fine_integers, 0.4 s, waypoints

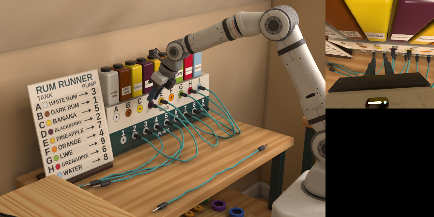R 719 48 209, 50 4 -86, 6 -100 0, 23. Base. Camera -349 1429 799, 56 -76 -34, -80 -59 -1
71938,4795,20936,-30127,-950,-8113,2254,0,0,0

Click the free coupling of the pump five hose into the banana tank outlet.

70170,16796,17186,-28353,-6978,-7462,2254,3,1,0
